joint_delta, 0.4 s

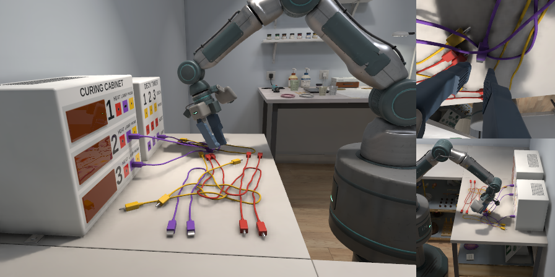R joints -15 39 89 3 74 -158, 523 147 40, -38 -5 -92, -12 -99 11, 27. Torso joints 38. Base. Camera 164 904 314, 45 -84 -30, -88 -47 -3

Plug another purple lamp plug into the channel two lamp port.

R500502501500497500500 B500500500
